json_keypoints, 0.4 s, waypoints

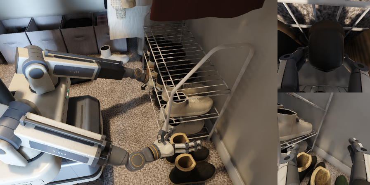R 658 -207 351, 92 36 -16, 39 -82 42, 126, tips 0 -75 146, 12 74 147, -12 74 147. L 708 314 110, 76 0 -66, 0 100 0, 60, tips 0 40 145, 12 -37 146, -12 -37 146. Camera 408 -585 1069, 10 67 -73, 99 -16 -1
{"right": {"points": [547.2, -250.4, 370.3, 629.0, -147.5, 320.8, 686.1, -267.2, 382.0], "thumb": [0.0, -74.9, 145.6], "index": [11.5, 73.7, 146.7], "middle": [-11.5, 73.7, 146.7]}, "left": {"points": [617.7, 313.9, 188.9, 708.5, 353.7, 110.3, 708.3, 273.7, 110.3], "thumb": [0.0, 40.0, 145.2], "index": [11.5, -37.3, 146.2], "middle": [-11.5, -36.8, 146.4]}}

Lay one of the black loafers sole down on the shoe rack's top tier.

{"right": {"points": [547.1, -250.4, 370.3, 629.0, -147.5, 320.9, 686.1, -267.3, 382.1]}, "left": {"points": [592.8, 312.3, 207.1, 680.1, 348.5, 126.4, 682.8, 283.6, 126.3], "thumb": [0.0, 9.4, 137.4], "index": [11.5, -13.4, 141.2], "middle": [-11.5, -10.9, 140.4]}}
